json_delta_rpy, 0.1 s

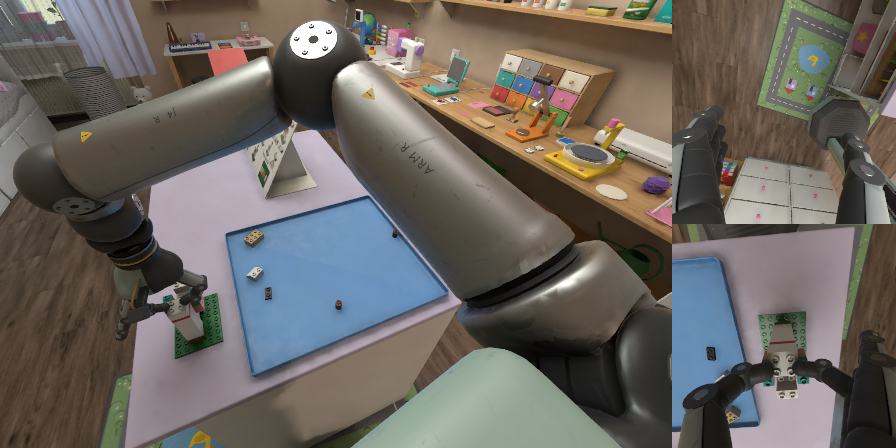R 507 73 127, 0 1 -100, 15 99 1, 17, tips 0 -19 128, 23 87 141, 0 16 130, -23 87 141. L 421 557 250, 0 0 -100, 0 -100 0, 126, tips 0 76 145, 23 -74 147, 0 -74 147, -23 -74 147. Base. Head -32 43. Camera 123 -41 595, 62 -38 -69, -52 -85 0

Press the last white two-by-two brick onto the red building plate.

{"right": {"position": {"x": 0.1, "y": 0.0, "z": 2.1}, "grip": 0.13, "thumb": {"thumb_x": 0.0, "thumb_y": -3.0, "thumb_z": 1.1}, "middle": {"middle_x": 0.0, "middle_y": 2.9, "middle_z": 2.1}}}
